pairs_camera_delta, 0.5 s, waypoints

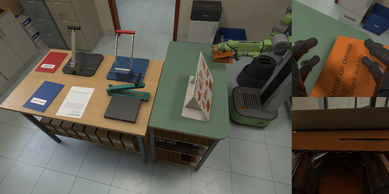R 737 -422 1569, -95 -15 27, -28 77 -57, 0, tips 18 -5 145, 18 4 145, -18 4 145, -18 -5 145. L 658 -459 1541, 2 -26 97, 96 -25 -8, 79, tips 18 48 147, 18 -47 147, -18 -47 147, -18 50 147. Base. Camera 1075, -6 -60 -79

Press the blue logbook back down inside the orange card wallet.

R: position x=+80 y=+11 z=-19 rotation rx=+1.4 ry=+0.4 rz=+0.5 thumb thumb_x=+0 thumb_y=+27 thumb_z=-18 index index_x=+0 index_y=-40 index_z=-31 middle middle_x=+0 middle_y=-39 middle_z=-29 ring ring_x=+0 ring_y=+39 ring_z=-29 | L: position x=+2 y=+6 z=+9 rotation rx=+0.0 ry=-0.1 rz=+0.1 grip=+1 thumb thumb_x=+0 thumb_y=+0 thumb_z=+0 index index_x=+0 index_y=+0 index_z=+0 middle middle_x=+0 middle_y=+0 middle_z=+0 ring ring_x=+0 ring_y=-3 ring_z=+0
